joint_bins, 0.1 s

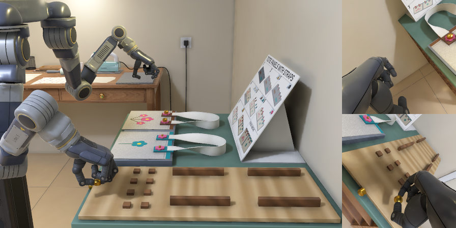R joints 84 18 -34 112 46 -105 -49, 351 -390 47, 0 0 -100, 94 35 0, 4, tips 18 32 106, 18 60 108, 6 43 64, -10 41 57, -22 41 52. L joints 87 38 -41 112 51 -102 -18, 374 438 128, 1 0 -100, -100 0 -1, 30, tips 16 -16 107, 16 -78 108, 6 -44 74, -10 -40 66, -21 -39 60. Torso joints 532. Base. Camera 571 -1152 473, -5 95 -30, 100 5 -1

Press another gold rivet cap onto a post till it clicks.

119 123 123 136 120 132 140 0 128 128 128 128 128 128 128 129 128 128 129 127 128 128 128 128 128 128 128 128 128 128 80 128 128 128 128 128 128 128 128 128 128 128 128 128 128 128 128 128 128 128
